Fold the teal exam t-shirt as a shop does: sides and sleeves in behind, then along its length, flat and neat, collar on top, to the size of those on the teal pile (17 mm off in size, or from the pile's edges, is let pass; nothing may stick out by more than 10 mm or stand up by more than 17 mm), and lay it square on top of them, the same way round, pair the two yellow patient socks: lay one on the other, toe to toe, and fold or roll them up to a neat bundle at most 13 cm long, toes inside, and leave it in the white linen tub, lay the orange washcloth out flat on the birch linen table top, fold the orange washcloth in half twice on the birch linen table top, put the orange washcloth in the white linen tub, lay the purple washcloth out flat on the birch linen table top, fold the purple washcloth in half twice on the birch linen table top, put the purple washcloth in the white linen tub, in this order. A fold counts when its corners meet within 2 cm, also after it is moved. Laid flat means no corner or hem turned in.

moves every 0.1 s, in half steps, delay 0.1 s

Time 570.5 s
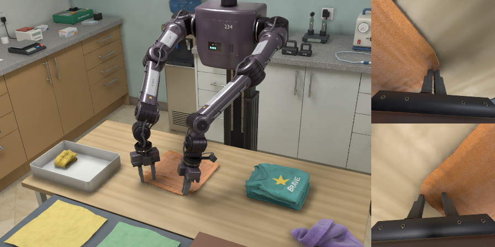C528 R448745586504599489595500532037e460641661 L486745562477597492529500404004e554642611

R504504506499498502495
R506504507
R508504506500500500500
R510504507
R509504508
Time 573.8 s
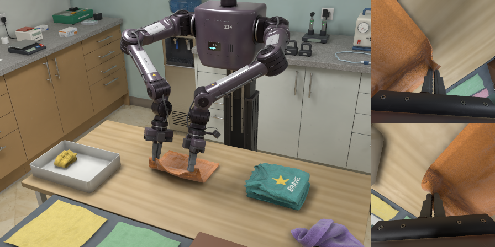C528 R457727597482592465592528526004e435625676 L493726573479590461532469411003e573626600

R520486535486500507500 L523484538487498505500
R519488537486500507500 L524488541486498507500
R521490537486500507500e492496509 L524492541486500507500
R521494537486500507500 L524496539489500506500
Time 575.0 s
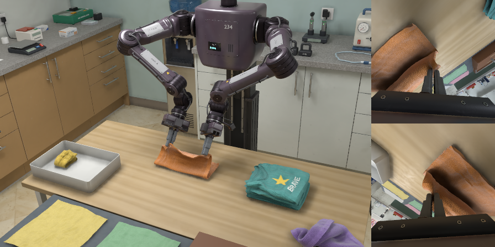C528 R469727619467572438586550513004e431628681 L507725598467570437538449423003e580630599

R514524523488500508500 L515526526486500507500e472518505
R511524520488500508500 L513524521487500505500
R508522517488500508500 L510524517489500506500
R508522512489500506500 L507526514489500506500
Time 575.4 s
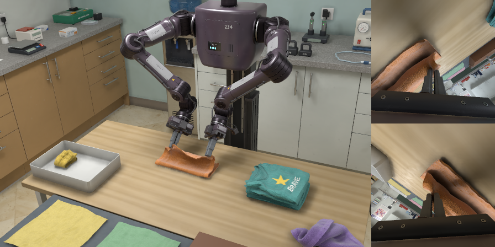C528 R472732624464563432583556508004e436631676 L510731603463562431541444428003e575634601

R507524509489500506500 L508526512489500506500
R504524511489500506500 L507526509491500505500
R503522508491500507500e540522474 L505524509491500505500
R503522508491502505500e543528471 L504522506492500503500
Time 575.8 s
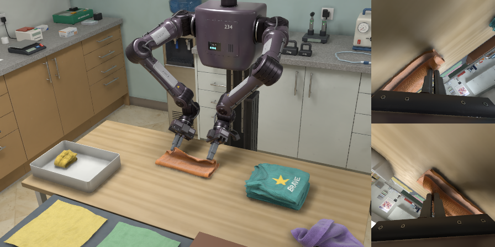C528 R473737626461555426580560503004e443634670 L512737606460555426544441432003e567638603

R503518503492502503500e545530476 L505522504494500504500
Re529518484
R502502501499500502500 L501502503
hold
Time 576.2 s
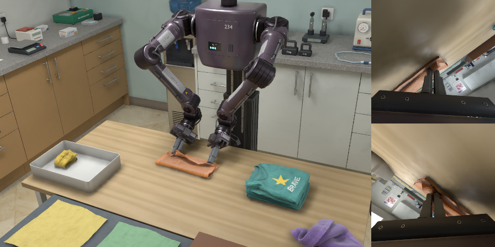C528 R474741627460551424579562500004e452639665 L512741606459550424545439435003e563641606

hold
hold
hold
R500498500 L500500500
R501498498 L499500497
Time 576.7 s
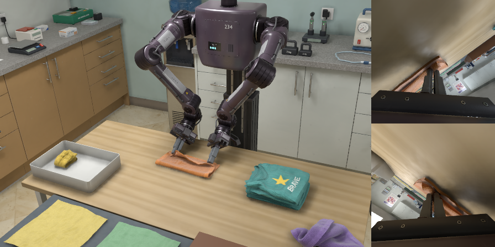C528 R474741627460551424578562500004e452640665 L512741606459551424545439435003e563641606

L498500499
R500500500
hold
hold
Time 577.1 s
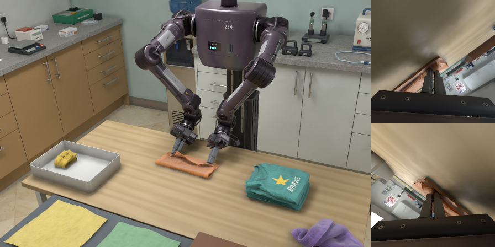C528 R473741626460551424578562500004e452640664 L512741606459551424545439435003e563641606

R501498503500502500512 L502500501498500499513
hold
hold
hold
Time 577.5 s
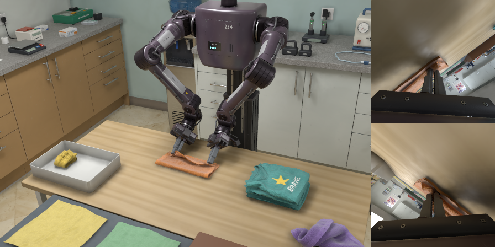C528 R474741627459551424578562499004e452640665 L512741606459550424545438435010e563641606

hold
hold
hold
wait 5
R505498509500498500500 L506500511
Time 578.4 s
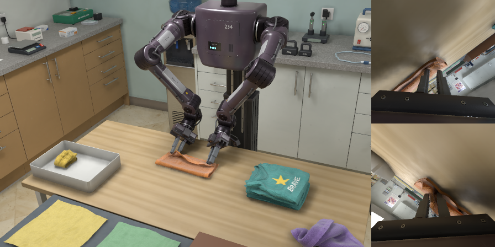C528 R474741627459550424578562499016e451640665 L512741606459550423545438436015e563641606

R507496518 L512498518
R507494523 L516496522
R507492525 L516492522502500501500
R507490525503500499500 L515490522504500500500
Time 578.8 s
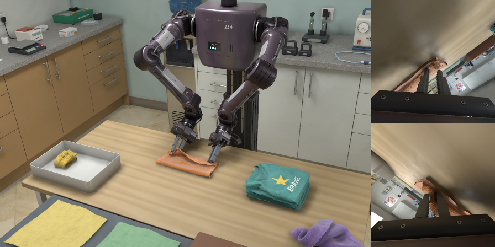C528 R474741629459551424578562500016e450641666 L514740608459550424545438435016e564642606

R506488522506500496500 L512490516508500497500
R507486518507500494500 L512488516509500495500
R505486518509500495500 L511486514509500495500
R504484515509500495500 L508484512509500495500
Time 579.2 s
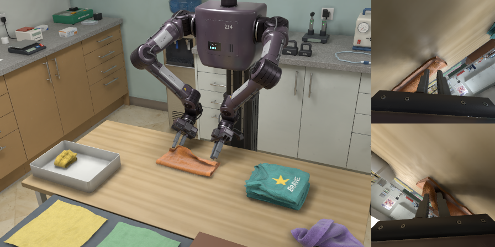C528 R476738634461554426580560502016e446640669 L517738612460555426544441432016e569641604

R501482512508500497500 L507484509509500495500
R503484508506500496500 L506486507508500497500
R502488505506500496500e496486498 L503488503505500498500
R501492503e502490496 L501492503
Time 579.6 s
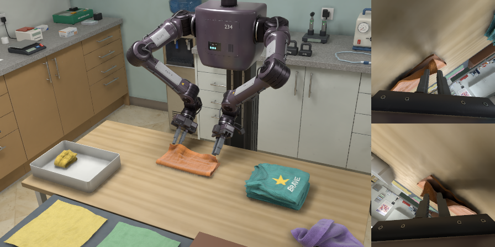C528 R476735637463560429582557506016e442637671 L518735614462561430542444428016e575640602

Re502496496
hold
hold
hold
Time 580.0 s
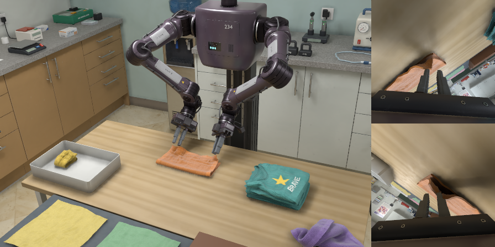C528 R476734637463562430582556507016e441637671 L519734614463562431542445428016e577640602

R501498503
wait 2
R503492519505500498500 L512492516506498496500
R506486535511500494500 L522486529512498492500
R507482534517500492500 L519482526516502489500
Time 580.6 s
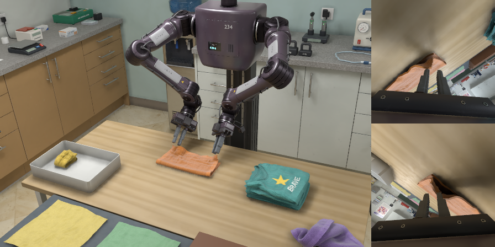C528 R476734638464563431583556508016e440637673 L519734616464564432541446427016e580641601

R506480522520498494500 L512480518518504488500
R503482512522494494500 L505480509517506486500e576538516
R501482507524492495500e483452508 L503480503518510484500e566552529
R501482503525492493500e477462523 L502480501518510484500e551562538
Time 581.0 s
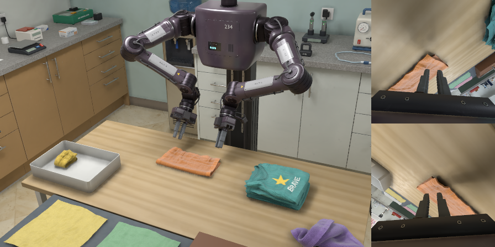C528 R477730644469574441585549517016e434632678 L522730620469575442534452419016e598649604

R499482502525492493500e476466525 L501482498516508483500e522560534
R497482501522492494500 L500484496515508485500e492526514
R494486499519492495500 L498486495515508485500e478498495
R493492495519494495500 L497488492513506486500e473480482
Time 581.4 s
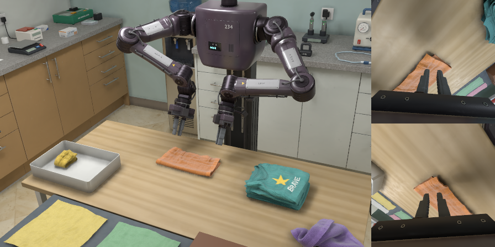C528 R477726644476585454586541531016e430624682 L523726619475586455523460411016e604659610

R493494495515496496500 L499492493509504489500e475468476
R496496498507498499500 L500496496505504493500e488476484
R500496500
R504498502500500500500
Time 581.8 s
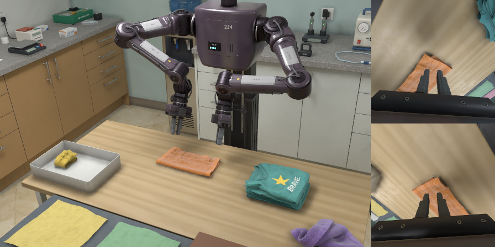C528 R475725642480590462586535538016e428620684 L522725617480591463516465407016e599654606

hold
R499498502500498500522 L501498503500500500522
R499498502504494502500 L499498502501506498500e500490496
R502500501505488502500 L499498502501512494500e496482489
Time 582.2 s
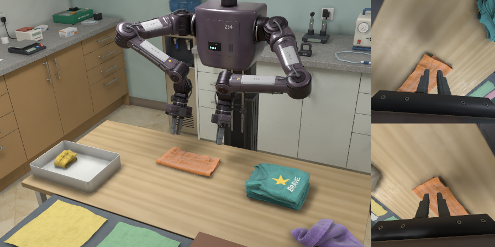C528 R475725642480590462585535539016e428620684 L523725617481591463515466407016e599654606

R504500500507484503500 L499498502501516492500e492474488
R502498501509482504500 L497496503501518492500e489468484
R503498499509480504500 L498498504502520490500e488466484
R503498499512478503500 L498498504503522488500e485466485
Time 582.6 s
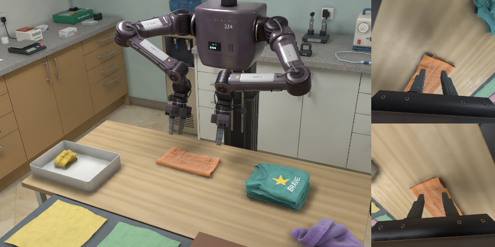C528 R476725642482592466580534550038e428618684 L522725617481592466503466406038e597649604

R504498502512476503500 L499498502503524488500e484464487
R504498502511476505500 L499498502503524488500e484462487
R503498499511474505500 L498498504503524488500e481464489
R503498499513474506500 L498498504504526486500e478464490
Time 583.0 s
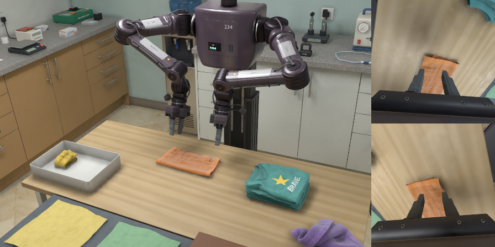C528 R476725642485594471568531566038e429616683 L521725617484594471483469407038e594641601

R502500501513474506500 L499498502504528486500e477462492
R502500501514472504500 L498498504504528486500e475464493
R502498501515470505500 L498500504504530486500e474464495
R502498501515470506500 L498498504505530485500
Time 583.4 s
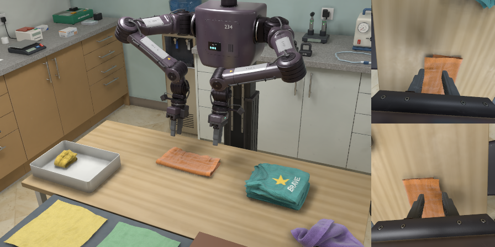C528 R476725641487597478552526582038e431613682 L521724618489597477461474412038e589633599

R502500501515468506500 L499498502503530484500e478496501
R504500502515468505500 L499498502502532486500
R504498500513468506500 L499500502503532488500
R503498499509468504500 L497500503503532488500
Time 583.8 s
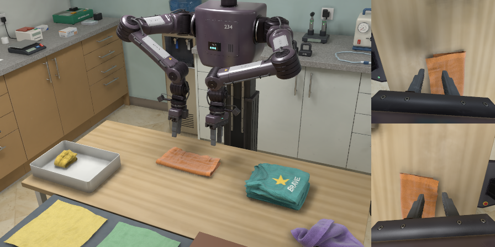C528 R477725641488598486529517594038e434611678 L520724618495598481438482423038e584630599

R503502499507466503500e501502498 L497500503501534492500
R503502499505466502500e494514504 L495502502500534496500
R504504500504466500500 L494504504502534496500
R504504500504466500500 L494504504502536496500
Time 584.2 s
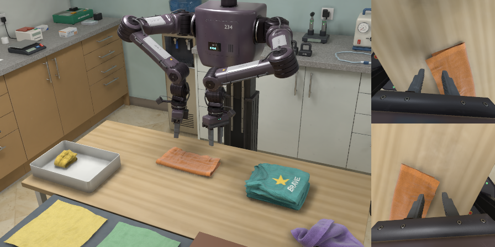C528 R477725641488599489503511599038e434612677 L519725618497599483420488442038e582629599

R503506497504464502500 L497504503502536496500
R503506497504464502500e497506501 L497506503502534496500
R504506500504466502500e494516504 L495508502502534496500
R503508499504466502500 L494508504502534496500
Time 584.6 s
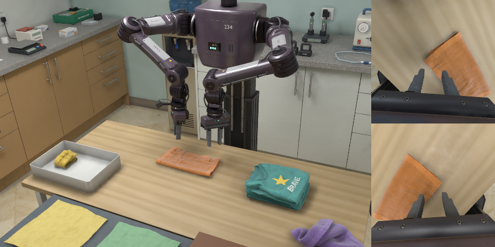C528 R478727640491599490476508597038e434612677 L518726618496599486407491465038e581628599

R503508499504466500500 L496508505502534496500
R504508500504466500500 L497508503500534496500
R504508500502466501500e497512501 L497508501500534496500
R503508499502468501500e494522504 L497506503502532496500
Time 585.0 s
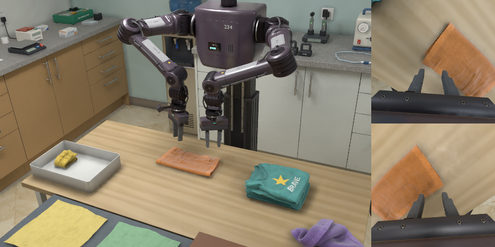C528 R478729639493599491452504587038e434614677 L517729619496599488401495491038e580628599

R502508501504474502500e497518501 L498506504502526496500
R502508501503478499500e501510498 L498508504501522498500
R502508501503480499500e504500495 L499508502501520498500
R502508501502482501500e504500495 L499508502501520498500
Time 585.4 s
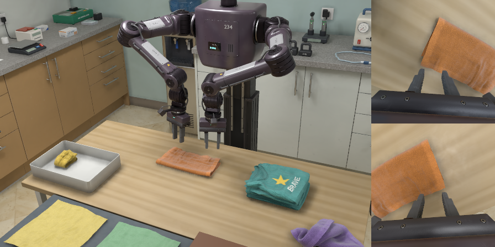C528 R479731639495600492434503575038e433617678 L516730619496599490401497512038e579627599

R503508499502482501500e501510498 L499510502501518498500
R502508501502482501500e501512498 L499510502501518498500
R502510501502482501500e501514498 L498510504501518498500
R502510501502484501500e497518501 L499508502501516498500e493500501
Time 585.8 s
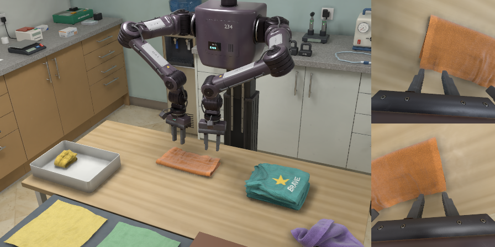C528 R479733639495600493424501565038e434618677 L515733619496600491404498527038e577628599

R502508501500484500500 L499506502500514500500e498498499
R503508503500486500500 L499510502502514501500
R502506501502486501500 L499508502501514498500
R503506499502488501500e503512499 L501506503501512498500
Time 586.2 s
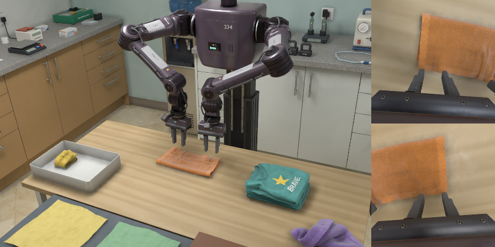C528 R479735639496600493417501555038e434621677 L515735619496600493407499538038e577628599

R502508501501488498500 L501506503501512498500
R501506503501490498500e495516507 L499506502500510500500
R501502503 L501504503500506500500
hold
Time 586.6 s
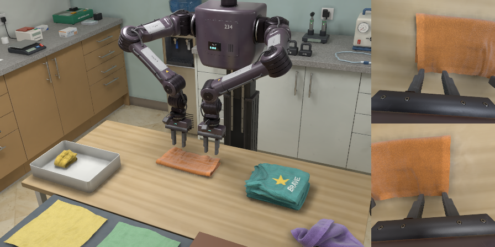C528 R479737638497600494412500548038e433623678 L515737619496600494411500546038e575628600

L502498501
hold
R501500503
R501508503502498501500 L503506503
R501516503 L505516504503500499500
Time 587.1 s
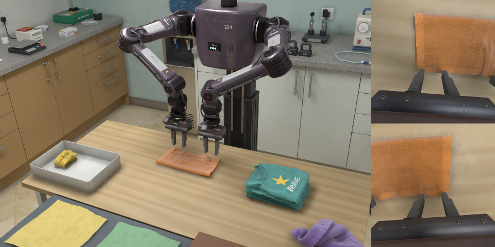C528 R479737638497600494412500547038e433624678 L515737619496600494412500547038e575628600

R501522503503500499500 L505522504
R502524505 L505524504503500499500
R502522505503500499500 L504522506503500499500
R503518503 L503518503503500499500
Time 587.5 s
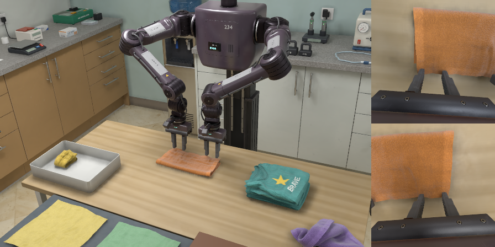C528 R479742639498600496412500547038e434626677 L516742620497600496412500547038e575631600

R501510503
L501502503
hold
hold
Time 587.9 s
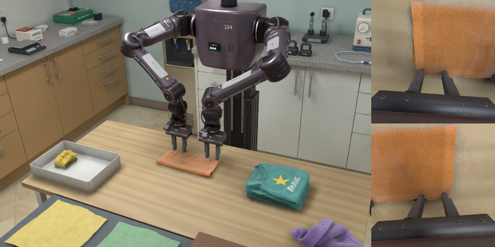C528 R479744639498600497412500547038e435628676 L516744620498600497412500547038e575633600

hold
R502500501 L502500501
R502502501 L502502501
R501504503
R501504503
R501504503 L502502501
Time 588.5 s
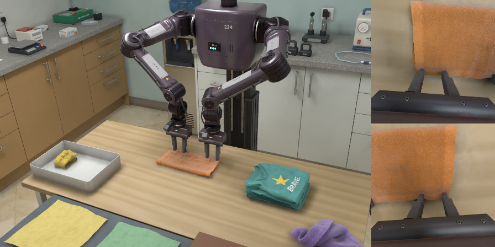C528 R480745639498600497412500547038e435629676 L516745620498600497412500547038e575633601

hold
hold
R501504503
L501502503
hold
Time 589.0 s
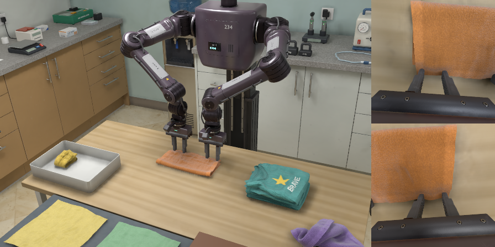C528 R480745639498600497412500547038e435629676 L516745620498600497412500547038e575633601

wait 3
R502504501500500500495 L499502502500500500495
R504504500 L497502503
R506504501 L496502505
R507504499501500498495 L496502505
